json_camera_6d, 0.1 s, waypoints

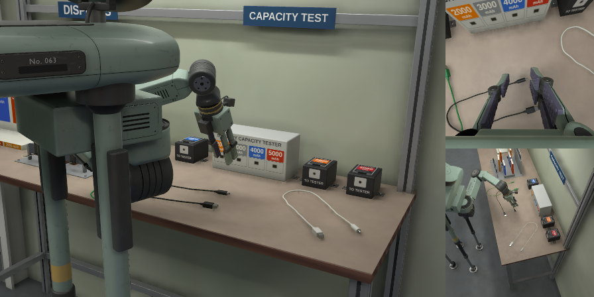R 2 13 1391, 22 78 59, 77 23 -59, 40. Base. Camera 1375, 2 -96 -28
{"arm": {"position": [0.002, 0.013, 1.391], "rotation": [0.597, -0.582, 0.553, 0.773, 0.230, -0.592], "gripper": 0.040}, "base": [0.000, 0.000, 0.000]}

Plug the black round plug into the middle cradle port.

{"arm": {"position": [-0.011, 0.029, 1.411], "rotation": [0.497, -0.624, 0.604, 0.852, 0.216, -0.477], "gripper": 0.040}, "base": [0.000, 0.000, 0.000]}
